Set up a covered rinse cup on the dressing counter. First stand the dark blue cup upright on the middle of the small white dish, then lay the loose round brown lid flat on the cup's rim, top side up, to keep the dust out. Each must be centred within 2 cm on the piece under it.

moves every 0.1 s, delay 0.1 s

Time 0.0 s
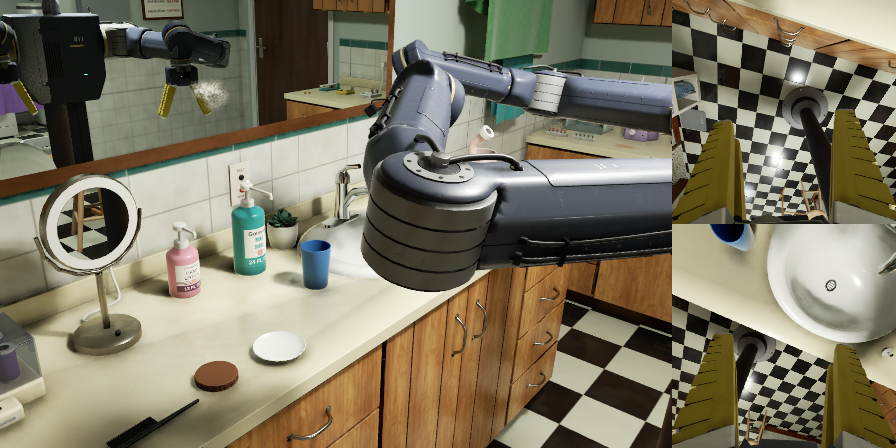C522 R543598583500600500538500593110e625557602 L530593454500600500538500593110e518545370

hold
R505500505 L498502507500500501500
R512500512 L494505519501501502500
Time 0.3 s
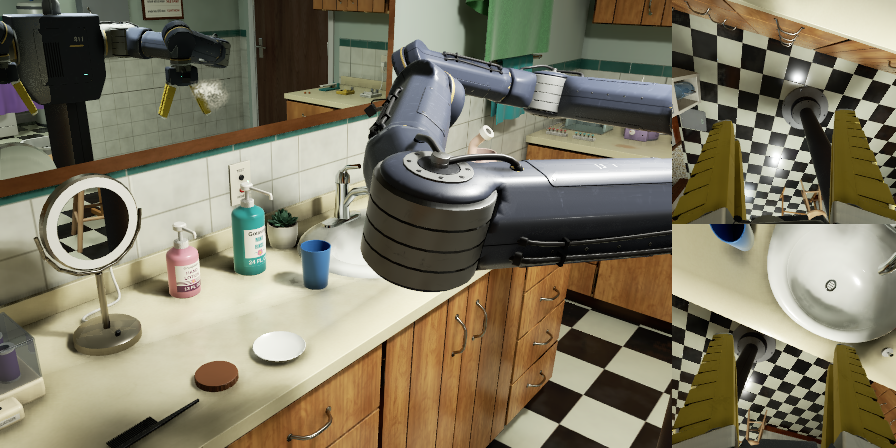C522 R543598583500600500538500593110e625557602 L530593455500600500538500593110e518545370

R521500522 L490509533502502503500
R527500527 L486512542502502504500
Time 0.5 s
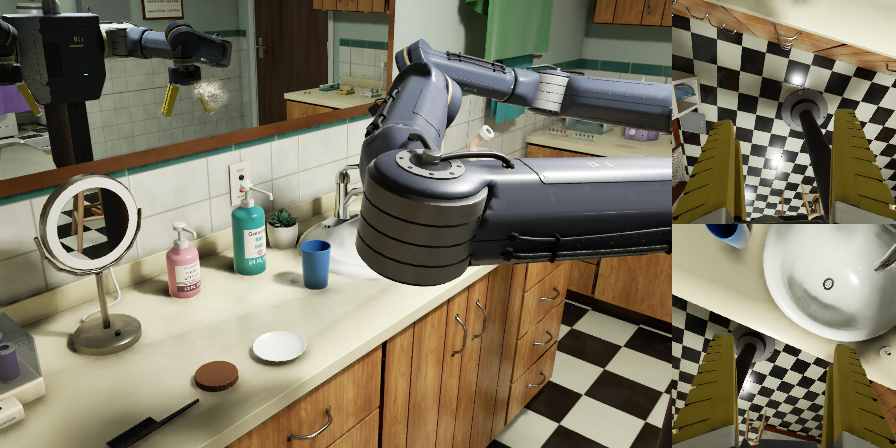C522 R546598586500600500538500593110e627557604 L528595459498600501539500592110e517545373

R529500529 L485513548502502505500
R527500527e528504513 L484514552503502505500
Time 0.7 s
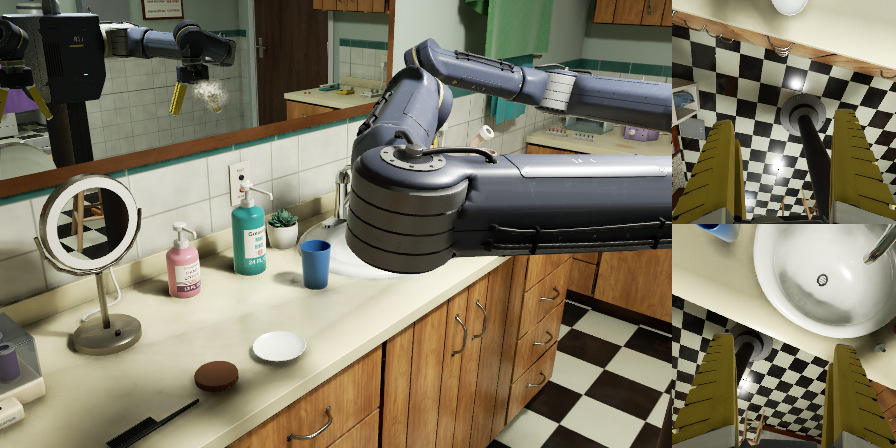C522 R551597591500600500538500593110e633557607 L526597466496600502540500592110e514546380

R522500522 L483514553503502506500
R517500517 L483515552503502506500
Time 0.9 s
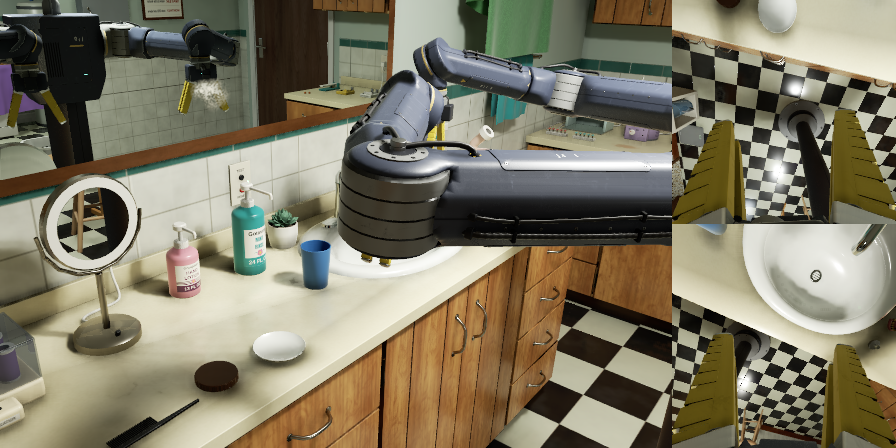C522 R558597598499600500538500593110e639558610 L522600479493600504541500591110e512547390

R511500511 L483515552504502506500
L483515552504503506500e499512542
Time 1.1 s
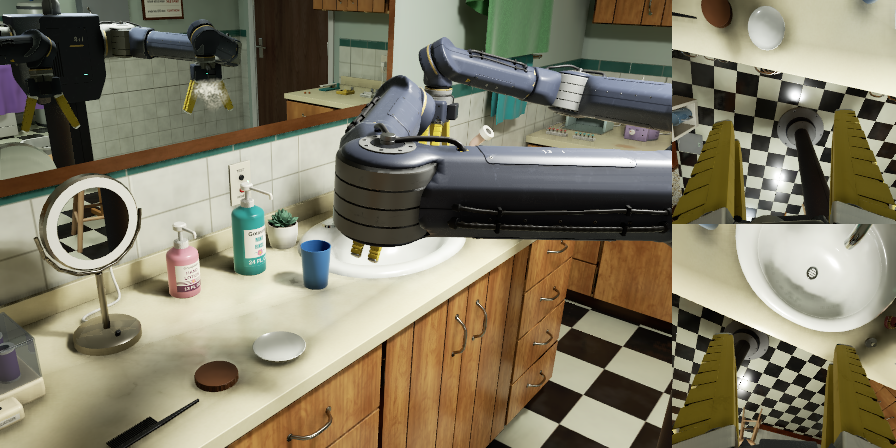C522 R561597601500600500538500593110e643558612 L518603490489599505542500591110e511548400

L483515552504503507500e501513542
L483515552504503507500
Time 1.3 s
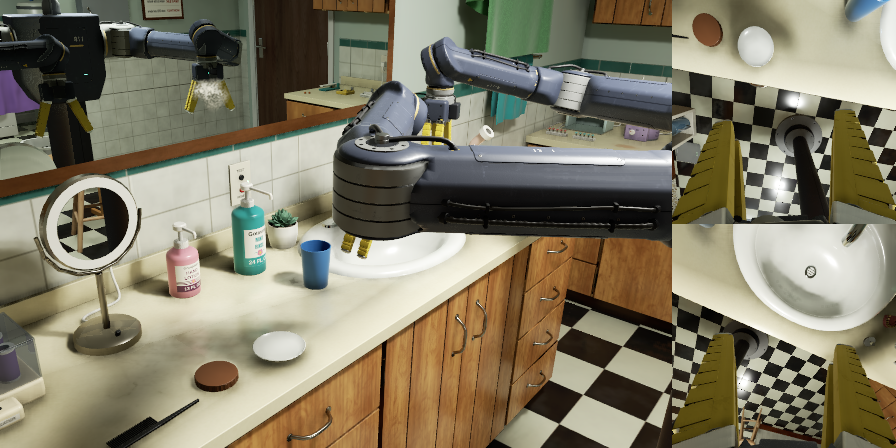C522 R561597601500600500538500593110e645558612 L515606501485599508544500590110e511551408

L483515552504502507500
L483515552504502506500
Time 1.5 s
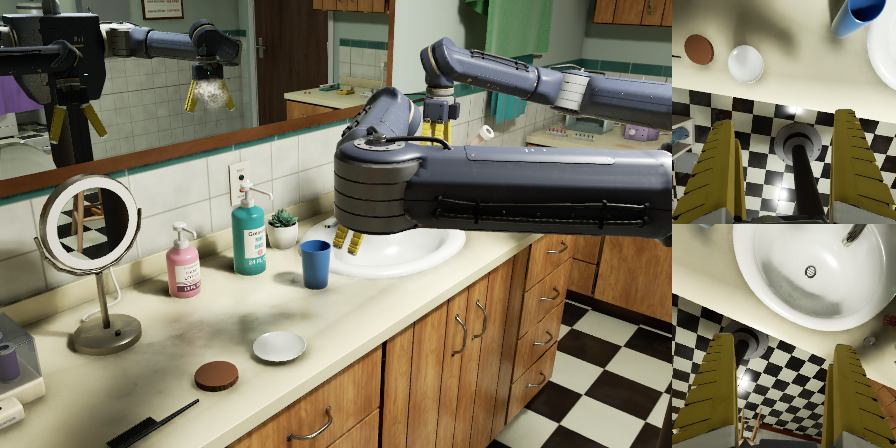C522 R561597601500600500538500593110e645558612 L512609509482598510546500589110e511553417

L483516552504503506500
L483516552504503506500
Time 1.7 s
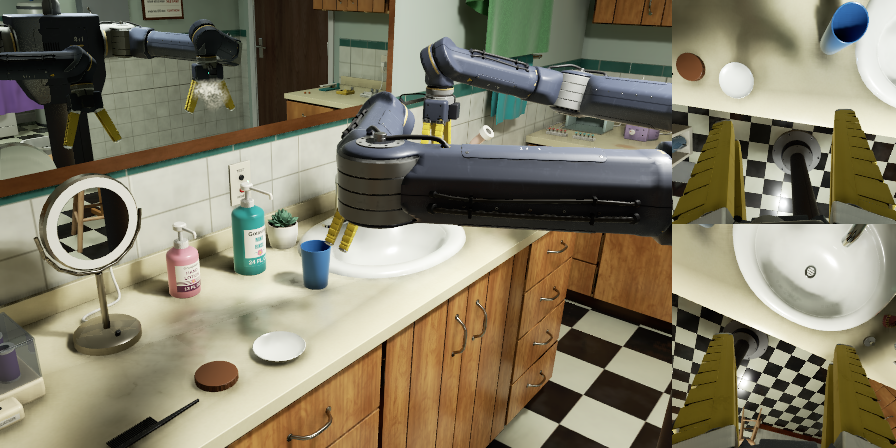C522 R561597601500600500538500593110e645558612 L508613522478597513547499588110e513555427

L483516552504502507500e512516543
L483517552503502506500e515515543
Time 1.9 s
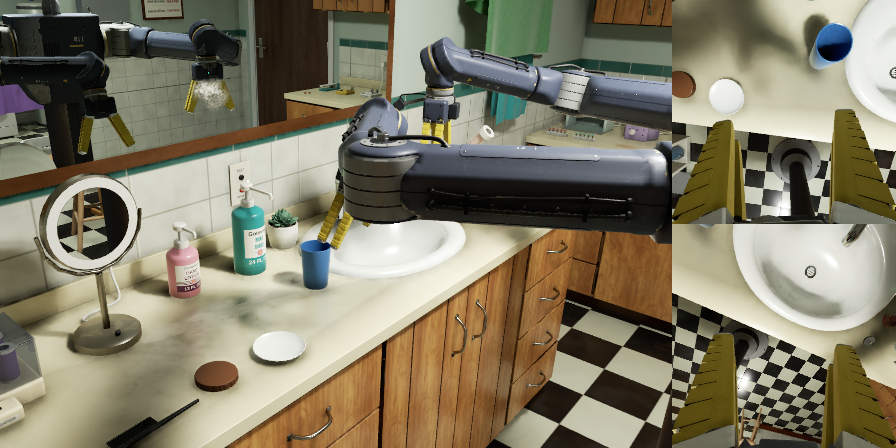C522 R561597601500600500538500593110e644558612 L505616533474595515549499587110e515557435

L484518551503502506500e517507544
L483517551503502506500
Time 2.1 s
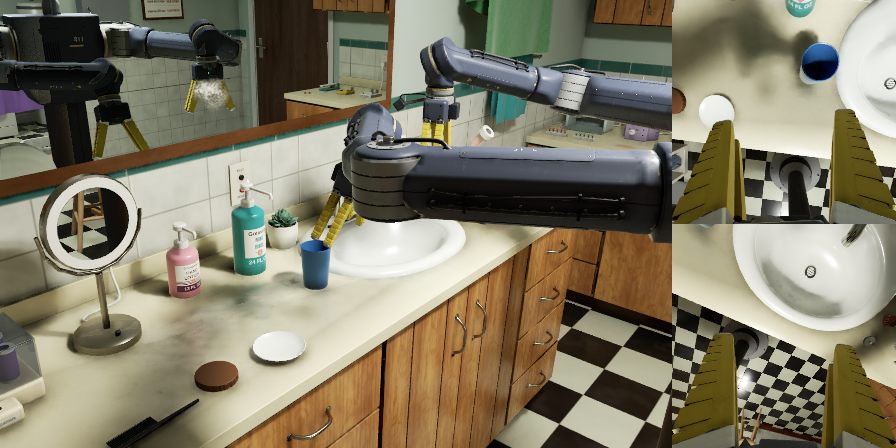C522 R561597601500600500538500593110e644558612 L501620543471594517550500587110e518560445

L485517548503502505500
L486518544503502504500
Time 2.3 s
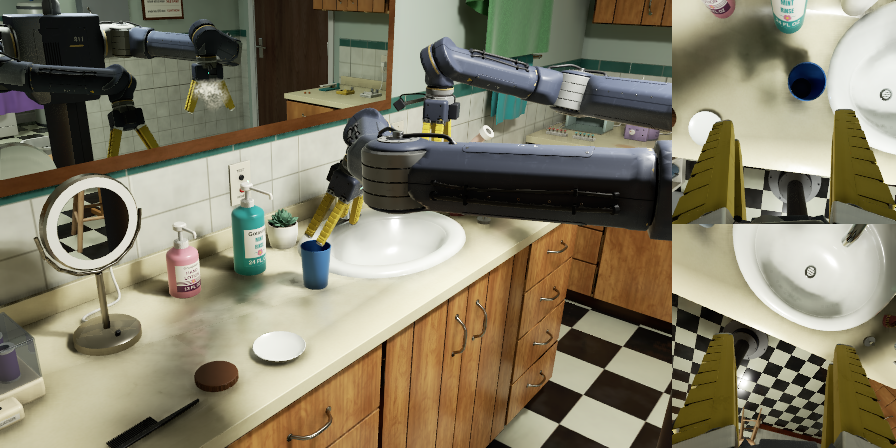C522 R561597601500600500538500593110e644558612 L498623554468593519551500586110e522561455

L488518535
L491516527
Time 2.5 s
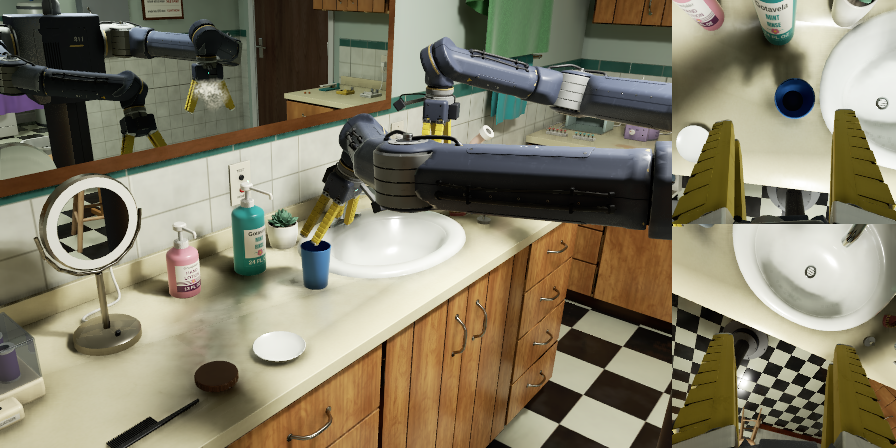C522 R561597601500600500538500593110e644558612 L495627562467592520552500585110e527564463

L494512516
hold
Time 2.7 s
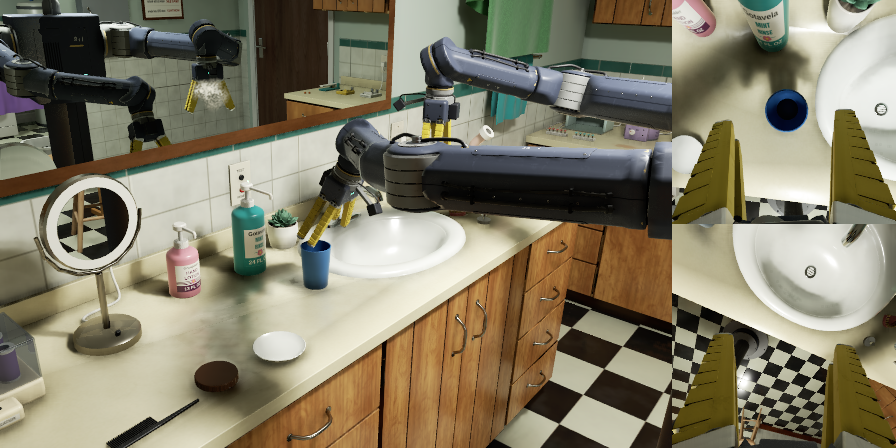C522 R561597601500600500538500593110e644558612 L494631567467592521552500585110e532566470

hold
hold
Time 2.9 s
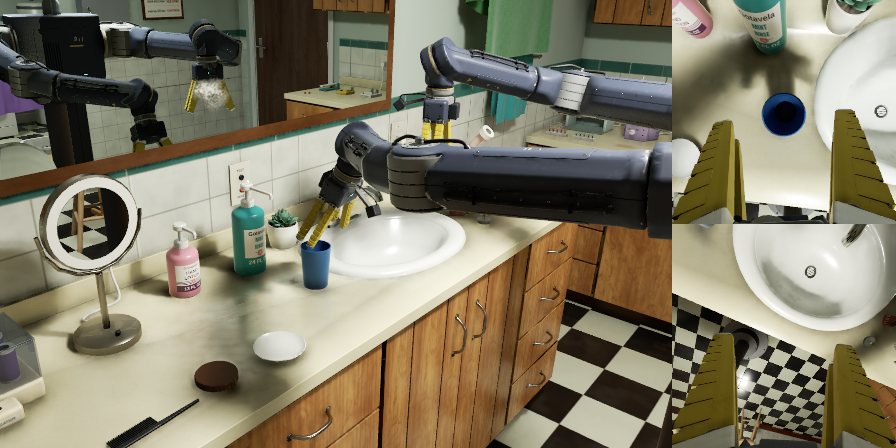C522 R561597601500600500538500593110e644558612 L493631568466592521552500585110e533567472

L500502501500500501495
L497514502e504504505
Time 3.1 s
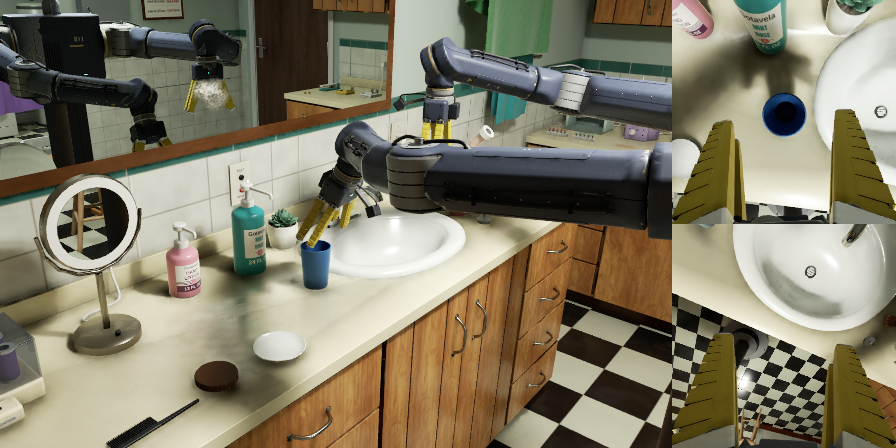C522 R561597601500600500538500593110e644558612 L493631568466592521552500585110e533567472

L494526504500500500483e509510509
L492533504
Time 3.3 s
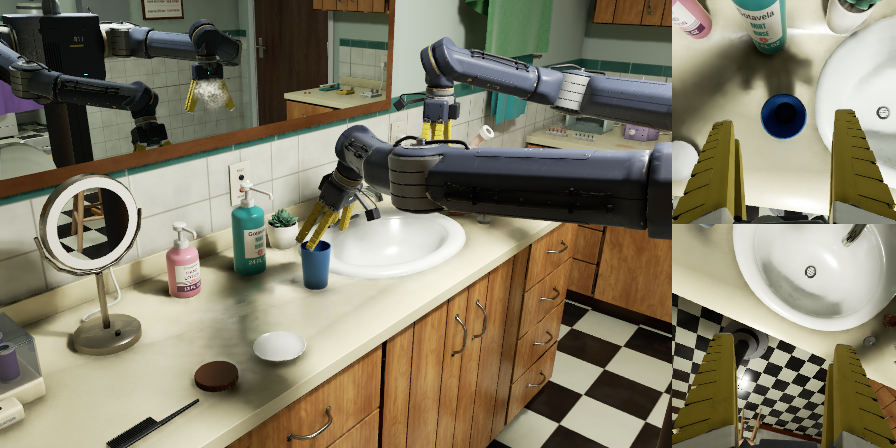C522 R561597601500600500538500593110e645558612 L492635568465591521552500585110e534568473

L494533504500500500474
L495526504
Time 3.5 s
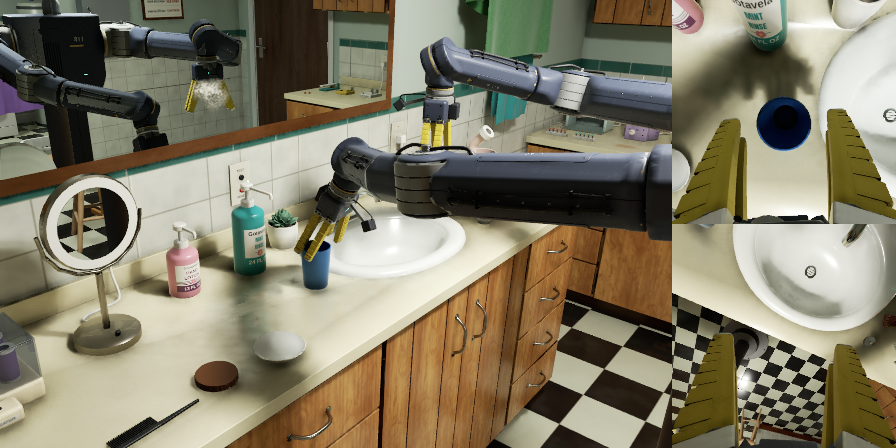C522 R561597601500600500538500593110e645558612 L491642569466592521552500585093e536571476

L496519503
L497510502
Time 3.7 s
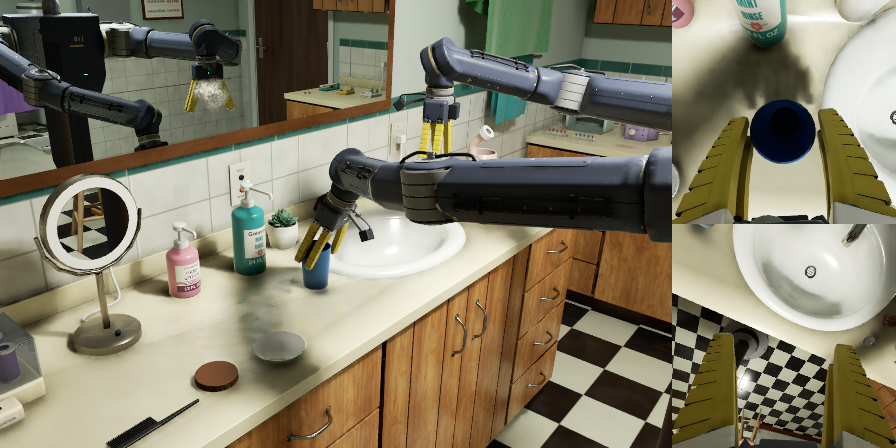C522 R561597601500600500538500593110e645558612 L490647570466592521553500585083e540575478

hold
hold
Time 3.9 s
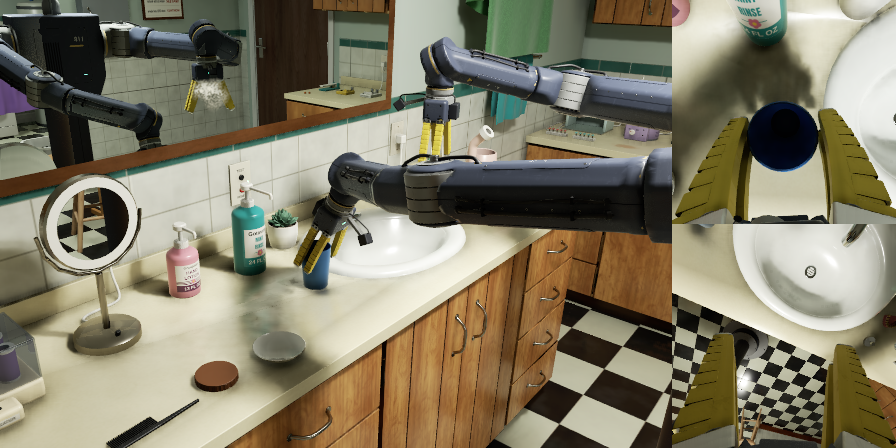C522 R561597601500600500538500593110e644558612 L490649570466592521552500585083e541576480

L500499499500500500461
hold
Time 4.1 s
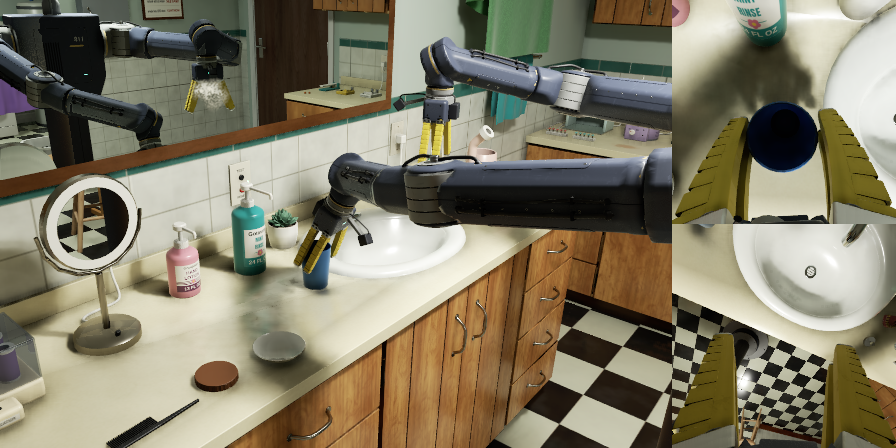C522 R561597601500600500538500593110e645558612 L490648570466591521553500585083e542576480

hold
L500500501
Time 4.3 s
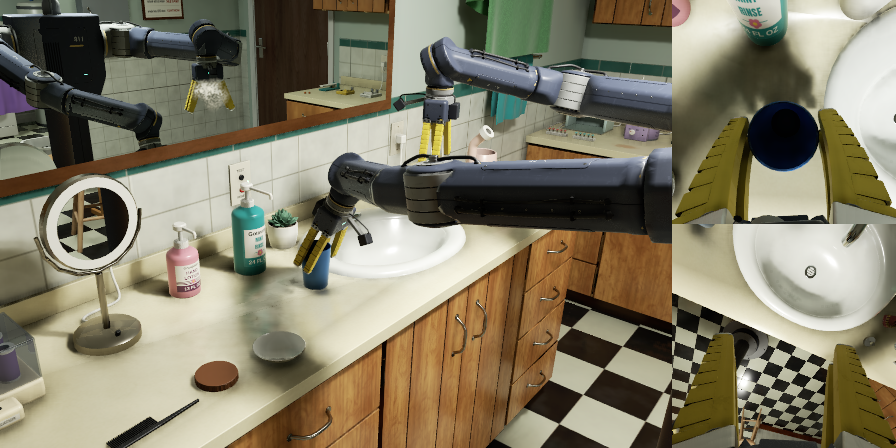C522 R561597601500600500538500593110e645558612 L490648570466592521552500585083e541576479

hold
hold
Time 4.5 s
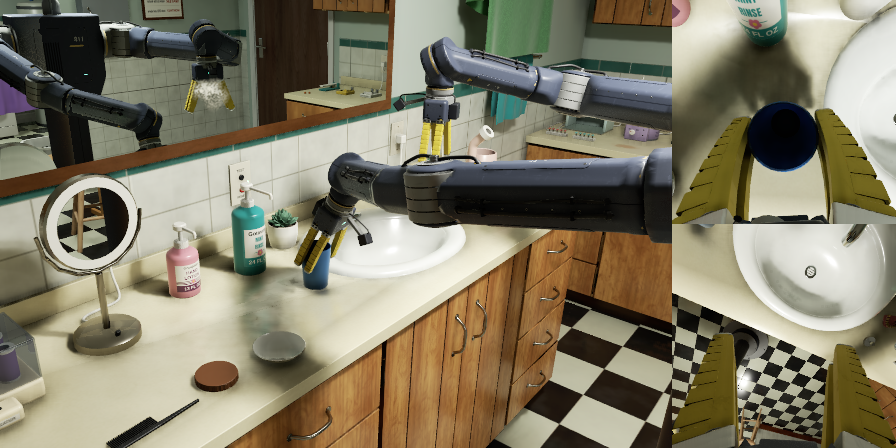C522 R561597601500600500538500593110e645558612 L489648570466592521552500585071e541576480

hold
hold
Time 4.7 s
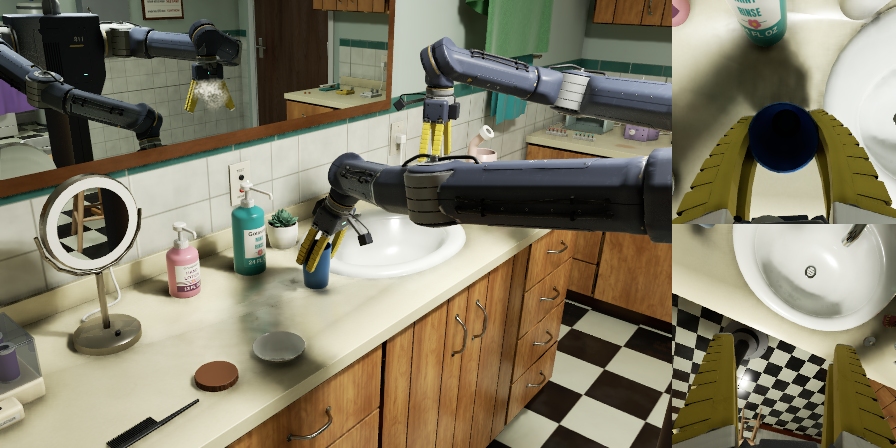C522 R561597601500600500538500593110e645558612 L490648570466592521552500585061e542576480

hold
hold
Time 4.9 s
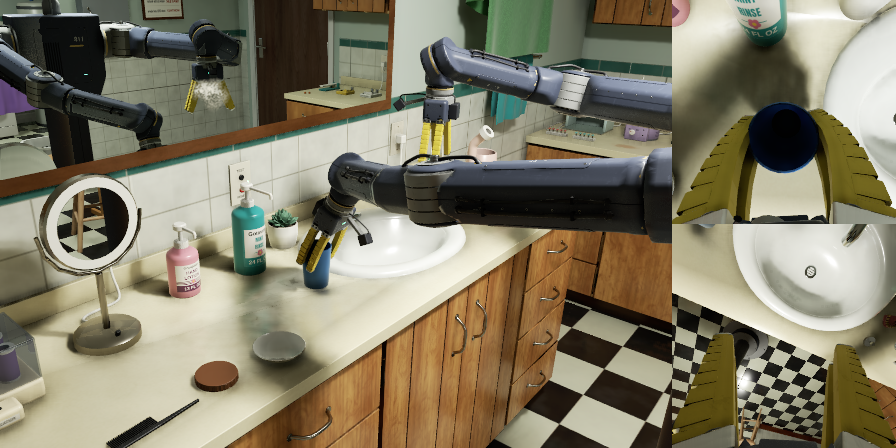C522 R561597601500600500538500593110e645558612 L490648570466592521552500585060e542576480

L499490497
L498480493
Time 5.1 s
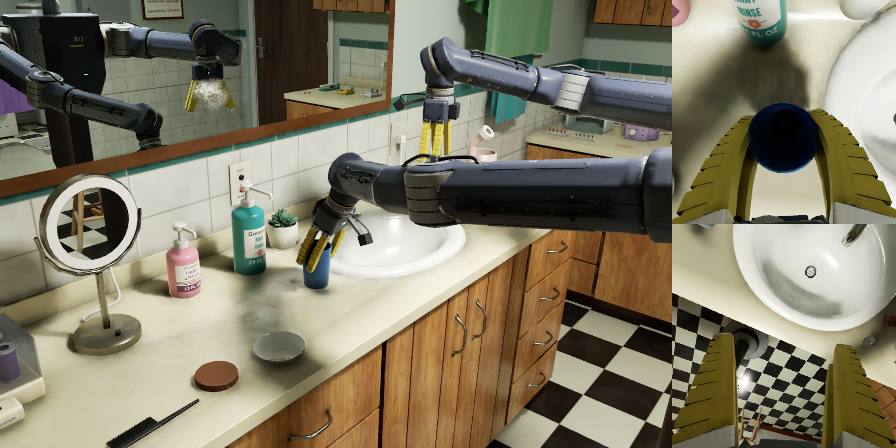C522 R561597601500600500538500593110e645558612 L490648570466592521552500585060e542576480

R500500500 L495472481
L493473470
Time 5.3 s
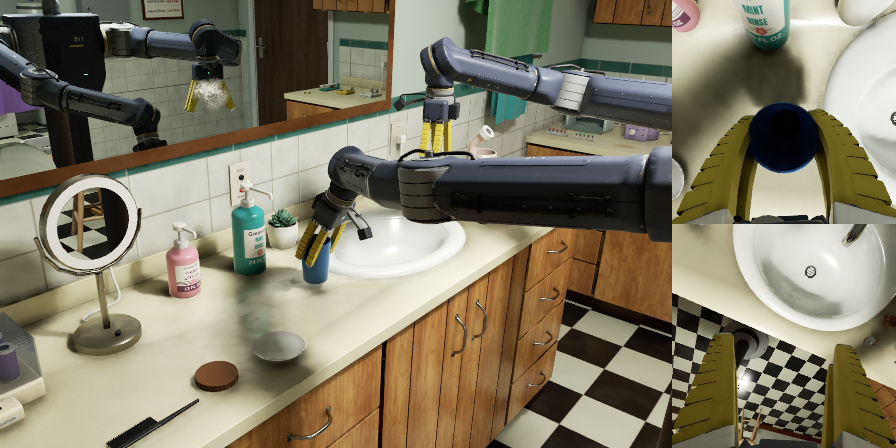C522 R561597601500600500538500593110e645558612 L489643569465591521552500585060e538574477

L490476458
L489482452
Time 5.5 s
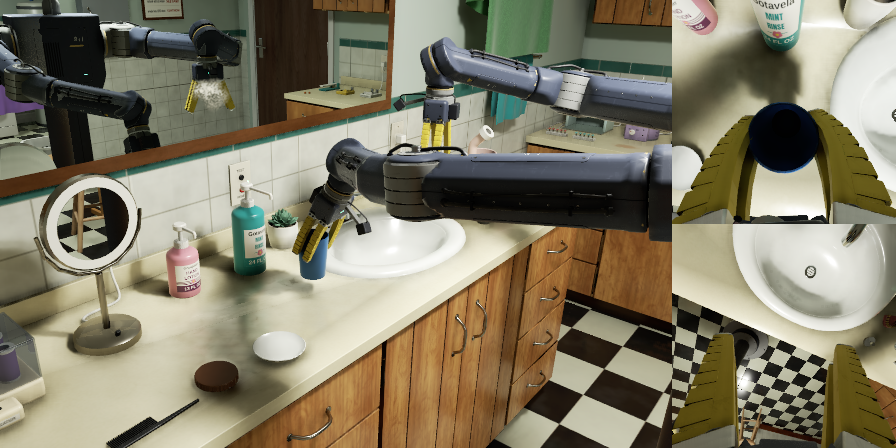C522 R561598601500600500538500593110e645558612 L487638562465591521552500585060e532570469

L489488449500500499500e470492444
L488492448e475496445
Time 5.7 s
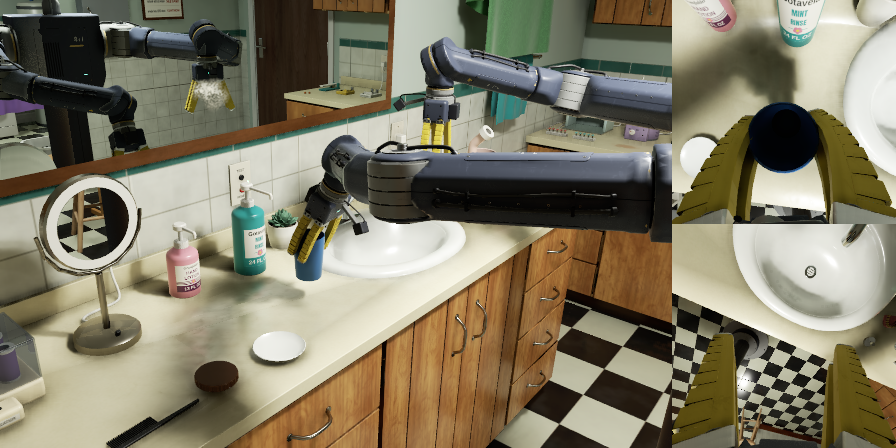C522 R561598601500600500538500593110e645558612 L485634551465591521553500585060e524566458

L488497447
L487499447
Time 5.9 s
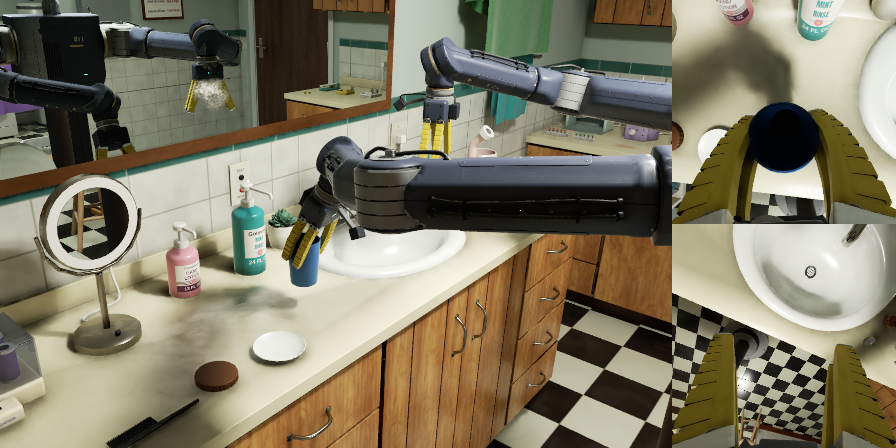C522 R561598601500600500538500593110e645558612 L483633541465591522552500585060e519566447

L488502447
L488505447
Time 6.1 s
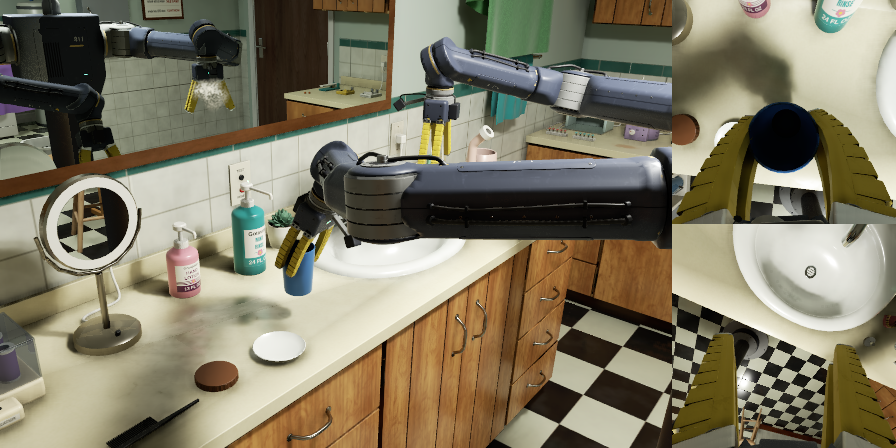C522 R561598601500600500538500593110e645558612 L480633530465591522553500585060e515565436

L488508448
L489511450
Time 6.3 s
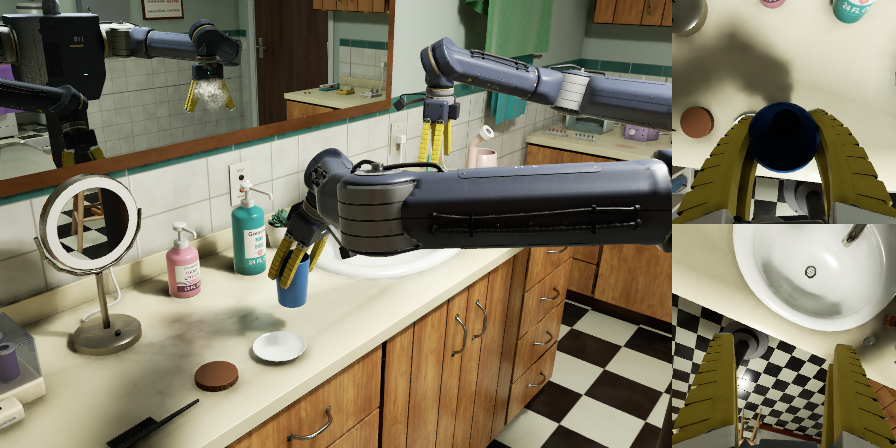C522 R561598601500600500538500593110e645558612 L478633522465591522553500585060e513564425

L490514457e498509460
L492516465
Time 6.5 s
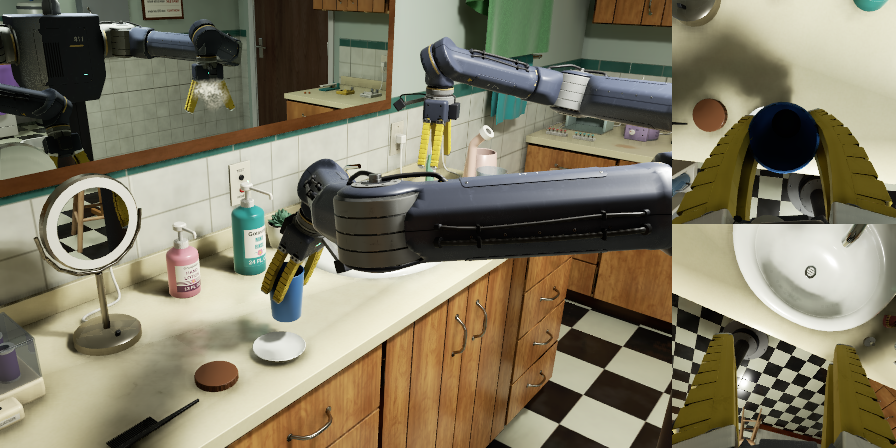C522 R561597601500600500538500593110e645558612 L475636509465591521553500585060e512565416

L495517476
L497516486
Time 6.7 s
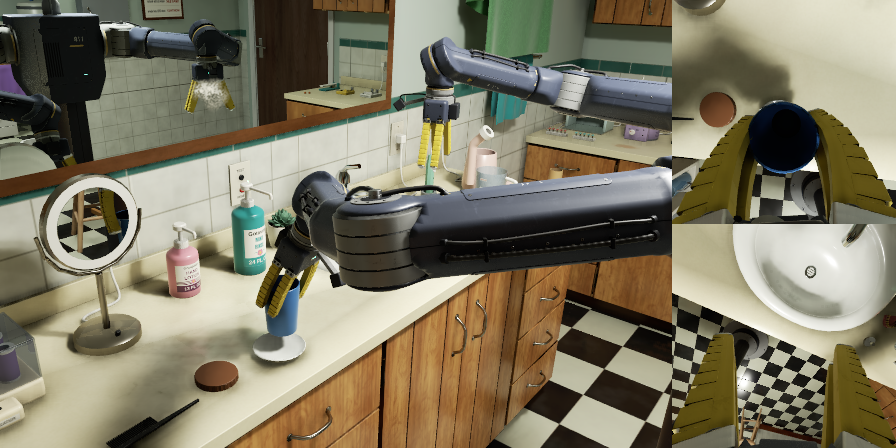C522 R561598601500600500538500593110e645558612 L474639503466591521552500585060e512567408

L498510494
hold
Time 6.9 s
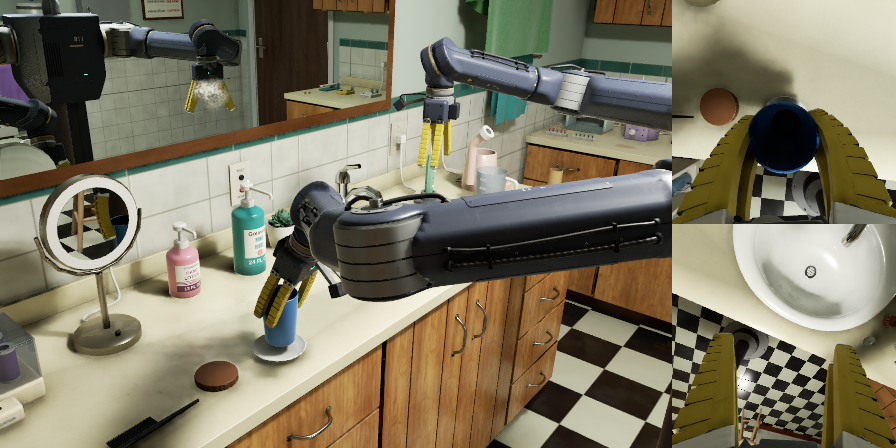C522 R561598601500600500538500593110e645558612 L473643500466591521553500585060e512569406

hold
hold
L500504500
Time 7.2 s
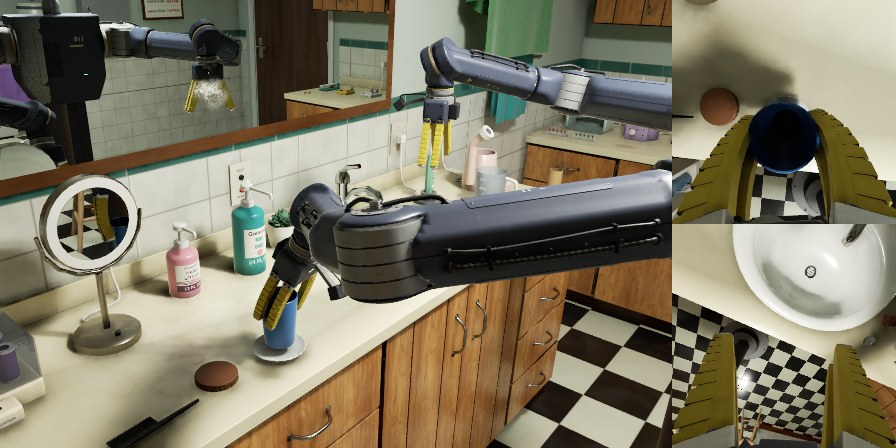C522 R561597601500600500538500593110e645558612 L473643500466591521552500585060e512569406

L500508500
L500510500
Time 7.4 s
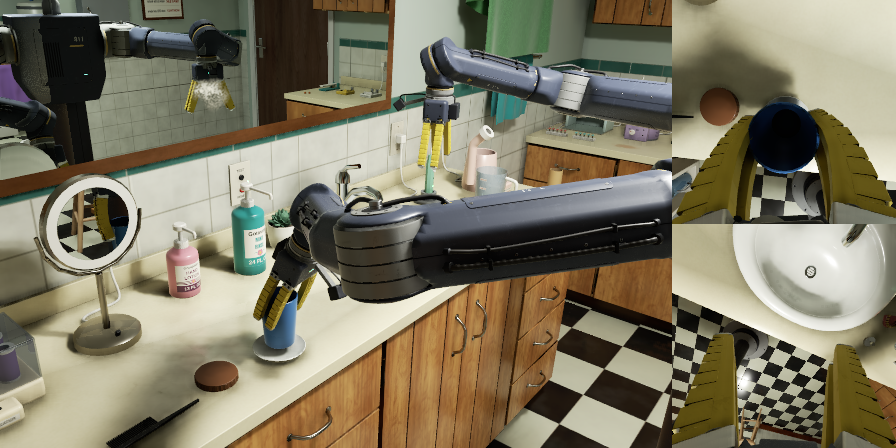C522 R561597601500600500538500593110e645558612 L473643500466591521552500585060e512569406

L500507500
L500505500
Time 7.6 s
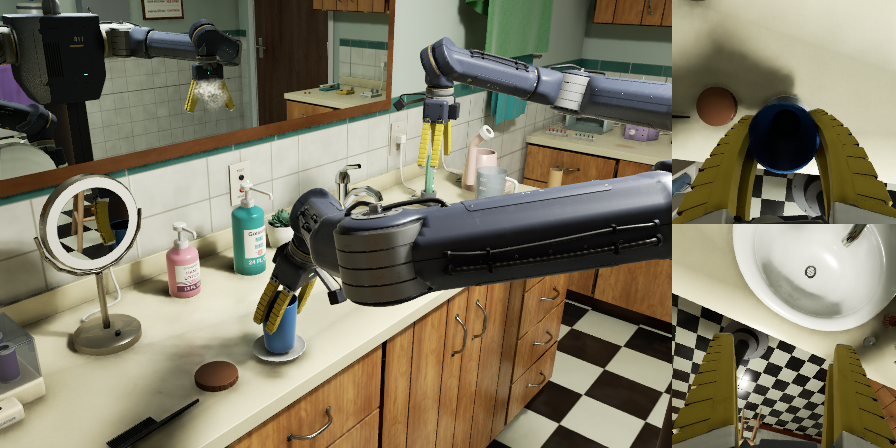C522 R561598601500600500538500593110e645558612 L473646500466591521552500585060e513571406

L500504500
L501503500
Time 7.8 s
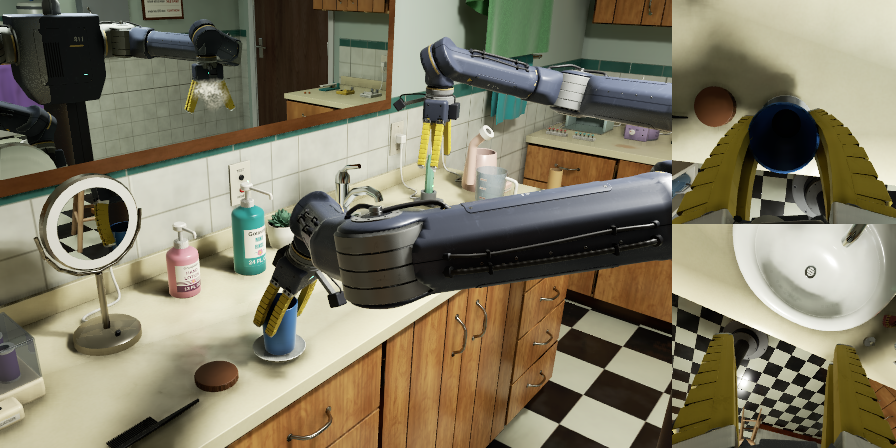C522 R561597601500600500538500593110e645558612 L473647500466591521552500585060e513571406

L501502500500500500522
hold
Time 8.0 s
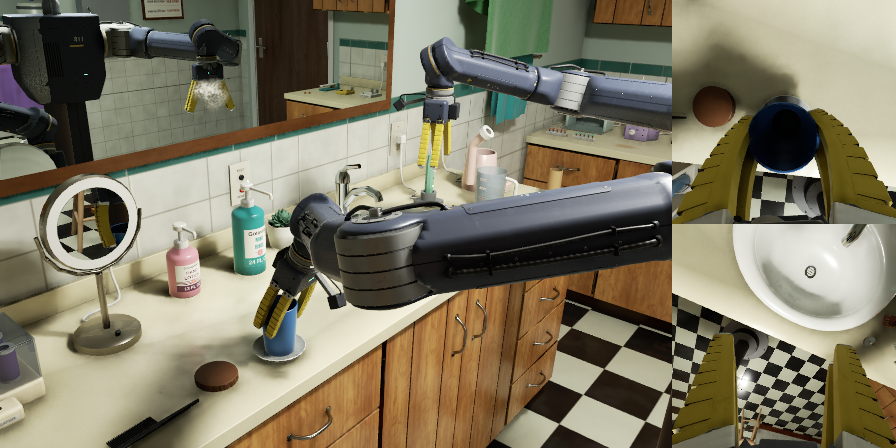C522 R561598601500600500538500593110e645558612 L473647500466591521552500585060e513572406

hold
hold
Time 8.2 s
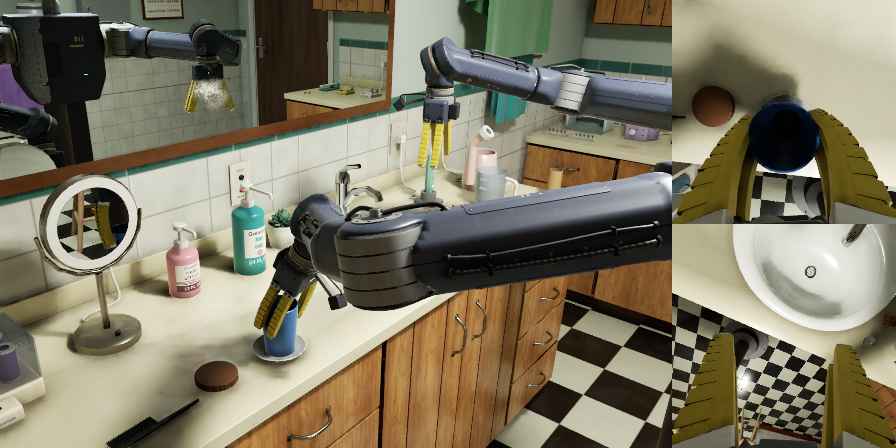C522 R561597601500600500538500593110e645558612 L473648500465591521552500585060e513572406

hold
hold
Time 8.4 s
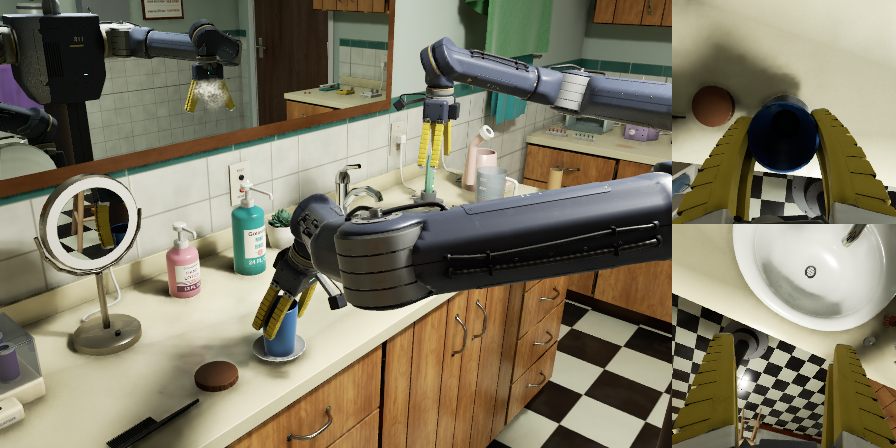C522 R561598601500600500538500593110e645558612 L473648500466591521552500585075e513572406

hold
hold
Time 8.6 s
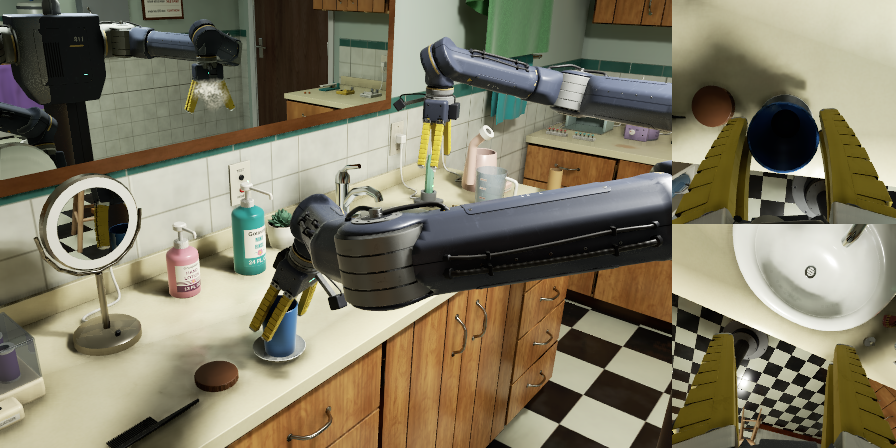C522 R561598601500600500538500593110e645558612 L473648500466591521552500585086e513572406

L499487500500500500525
L498473499
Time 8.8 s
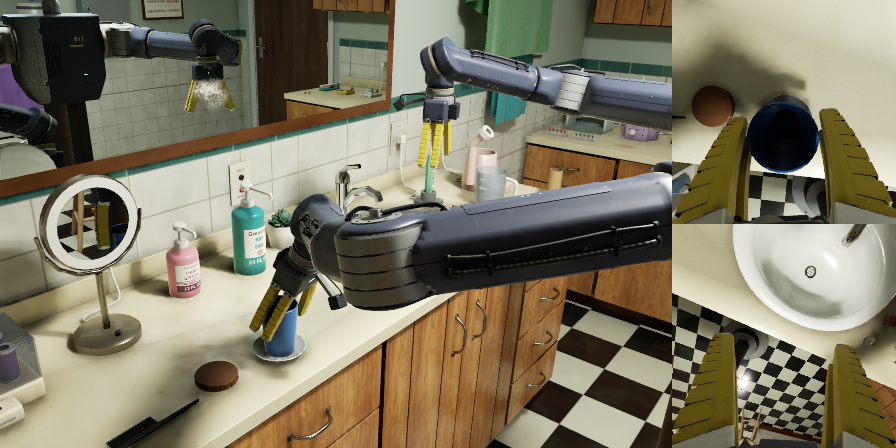C522 R561598601500600500538500593110e645558612 L473648500466591521552500585086e513572406

L496457497
L493451493500500500500
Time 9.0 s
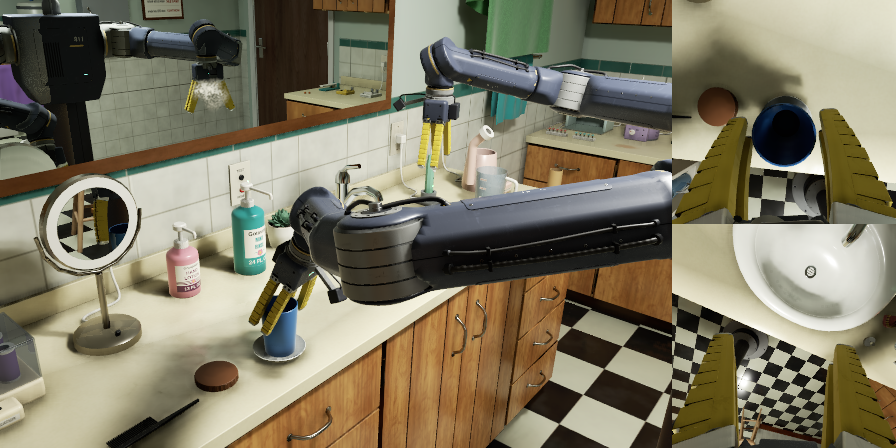C522 R561598601500600500538500593110e645558612 L473642500465591521552500585086e512569405

L488446490501500501500
L484447486501500502500
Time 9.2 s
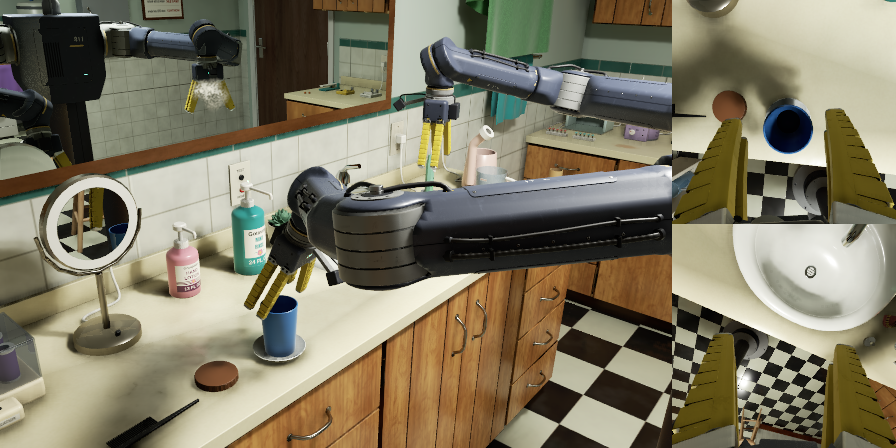C522 R561598601500600500538500593110e645558612 L472633499465591522553500585102e512563403

L479451481501500502500e500477480
L473459475501500502500
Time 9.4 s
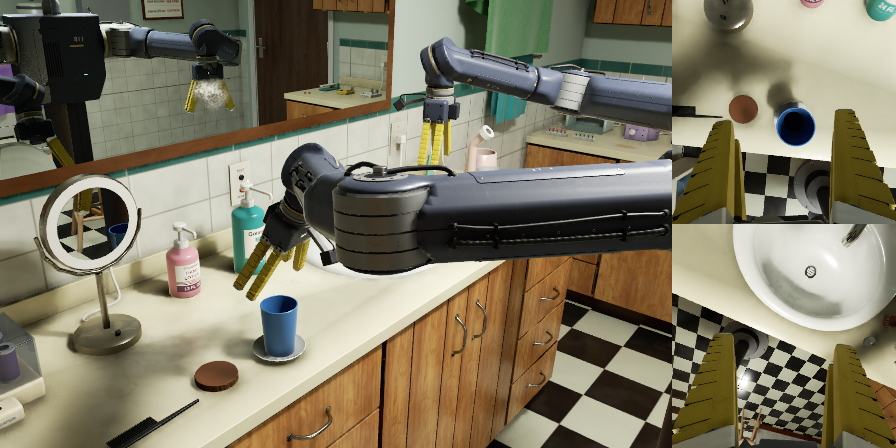C522 R561597601500600500538500593110e645558612 L469621496464590522553500585110e511556400

L467479469501500502500
L464500468502500503500
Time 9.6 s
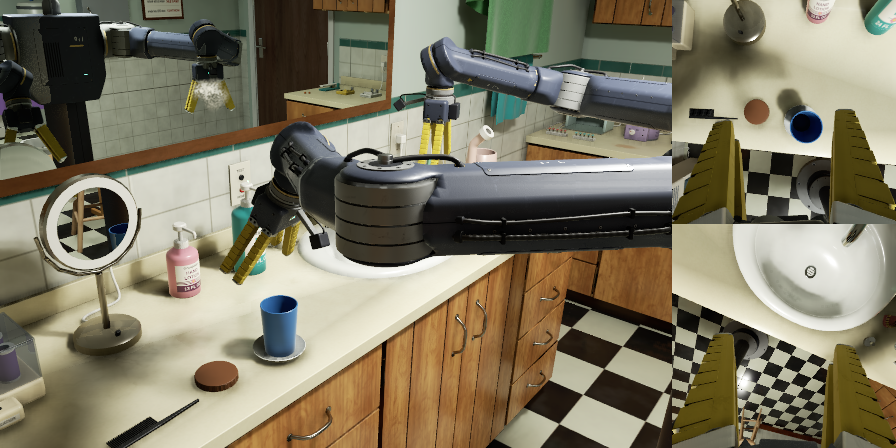C522 R561597601500600500538500593110e645558612 L463613491462590523553500585110e512553395

L469526472502500503500
L477543479502500503500
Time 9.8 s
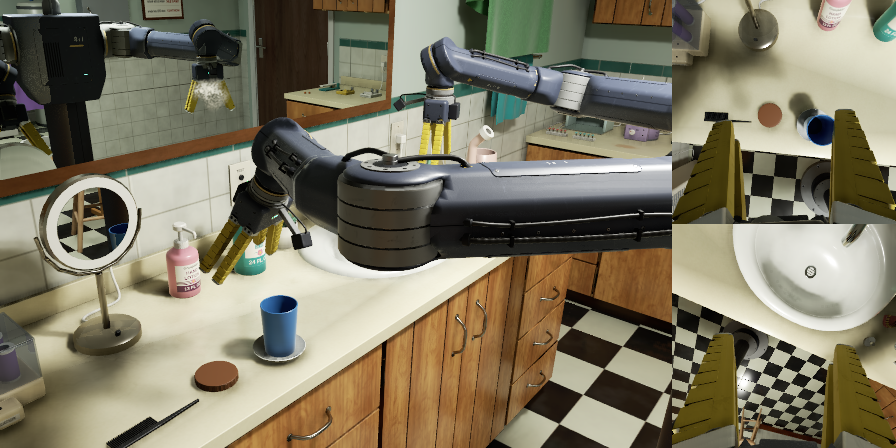C522 R561597601500600500538500593110e645558612 L456611484461589524553500585110e512553391

L485554487502500503500
L490556491502500503500
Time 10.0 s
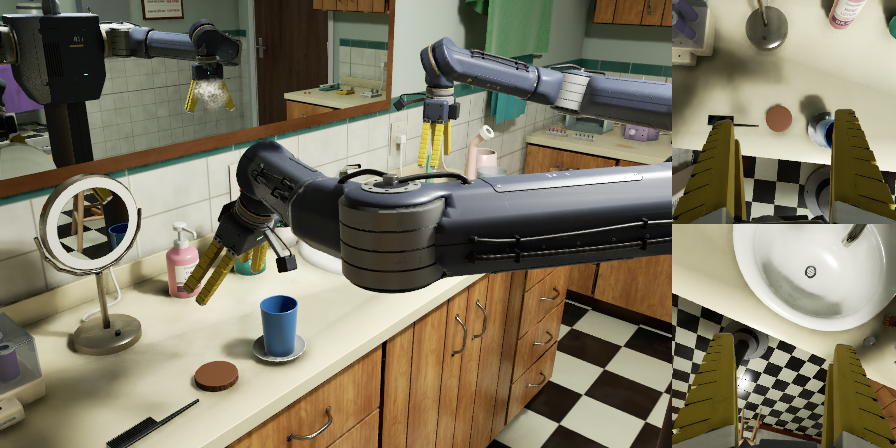C522 R561597601500600500538500593110e645558612 L451620480460588525553500585110e513558388

L494554494501500503500
L497549497501500503500
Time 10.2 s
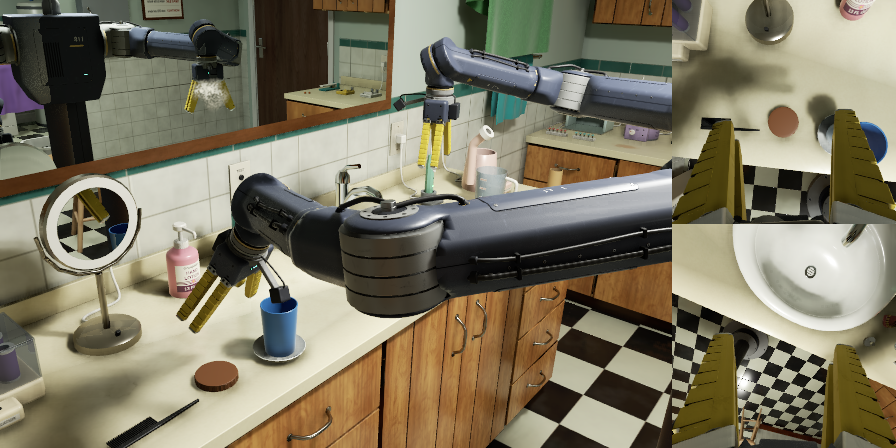C522 R561598601500600500538500593110e645558612 L449631478458587527553500585110e514564387

L499540499501499503500
L500530500
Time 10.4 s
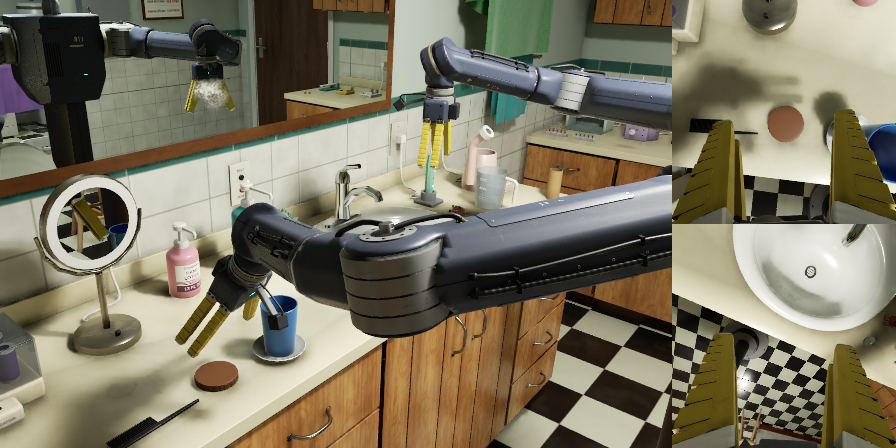C522 R561598601500600500538500593110e645558612 L448641477457586527553500585110e514570388

L500516501501500501500
L501506500
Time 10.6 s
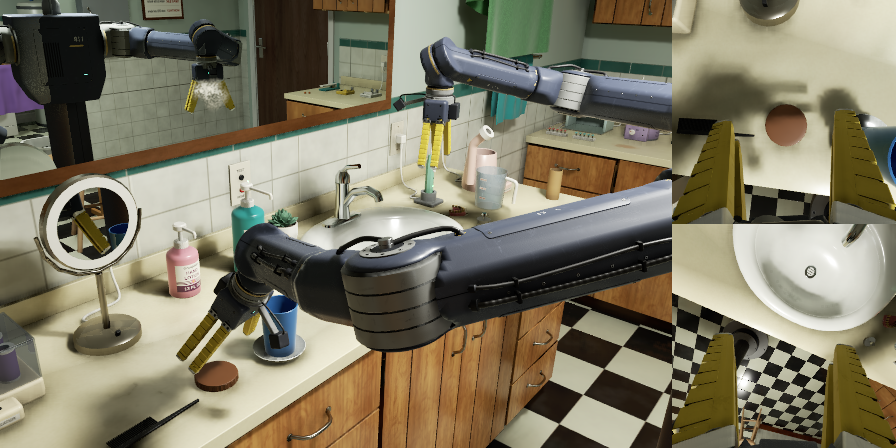C522 R561597601500600500538500593110e645558612 L448648477455585527552500585110e515574388

hold
hold
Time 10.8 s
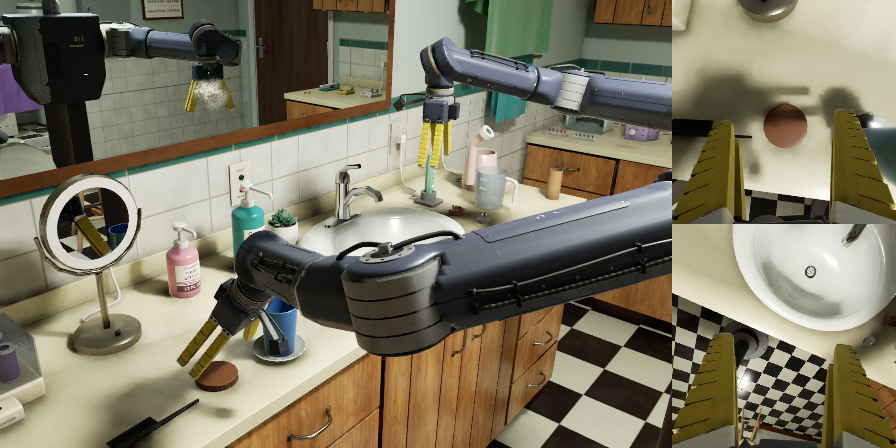C522 R561598601500600500538500593110e645558612 L448649477455585528552500585110e515575388

L496514503500500500487
L492526505500500500478
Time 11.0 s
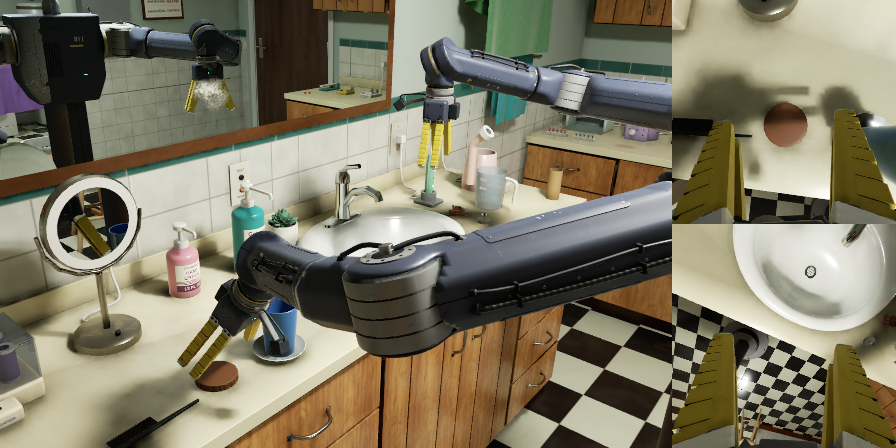C522 R561597601500600500538500593110e645558612 L448649477455585528553500585110e515575388

L492529506
L494520504
